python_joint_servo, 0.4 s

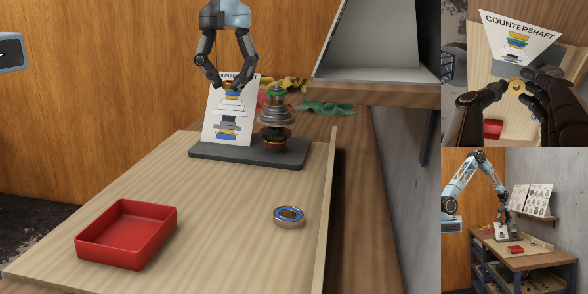R joints -41 36 -2 102 1 40 22, 578 434 193, 3 2 -100, 95 31 3, 33, tips 0 -25 175, 30 20 177, 0 32 179, -30 21 176. Torso joints 648. Camera 960 -362 373, -42 83 -37, 90 45 -2
arm.servo_j([-0.720, 0.630, -0.027, 1.788, 0.013, 0.690, 0.376])
arm.gripper.move(0.033)
arm.move_thumb(0.000, -0.025, 0.175)
arm.move_index(0.030, 0.020, 0.177)
arm.move_middle(0.000, 0.032, 0.179)
arm.move_ring(-0.030, 0.021, 0.176)
torso.move(0.648)

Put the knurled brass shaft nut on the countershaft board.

arm.servo_j([-0.767, 0.619, 0.007, 1.981, -0.021, 0.515, 0.339])
arm.gripper.move(0.018)
arm.move_thumb(0.000, -0.018, 0.172)
arm.move_middle(0.000, 0.022, 0.176)
